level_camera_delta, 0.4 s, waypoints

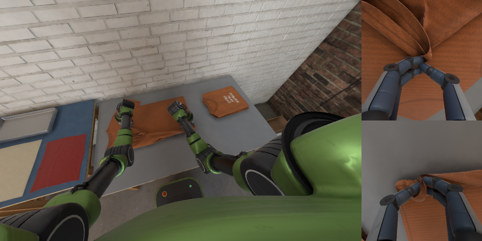R 47 799 431, 5 99 -15, -97 0 -26, 1, tips 0 -8 142, 12 9 144, -12 10 144. L -407 822 462, 0 100 0, -96 0 -26, 0, tips 0 2 141, 12 -5 144, -12 -3 143. Base. Head -15 58. Camera 855, 0 85 53, 100 0 0

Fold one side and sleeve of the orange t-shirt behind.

R500502501500500500499t500516492i500488495m500487495 L500500500t500486492i500513494m500511494 B500500500 E503500
